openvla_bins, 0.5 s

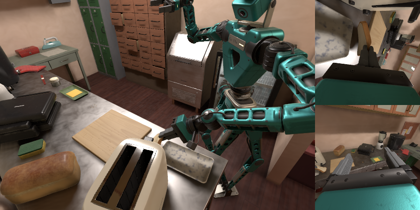R -5 -555 920, -88 37 -29, -47 -69 55, 94. L 23 127 668, -79 37 48, -55 -78 -30, 5. Camera 589, -6 -80 -59

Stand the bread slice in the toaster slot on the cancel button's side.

128 128 128 128 128 128 255 125 59 90 81 135 87 19
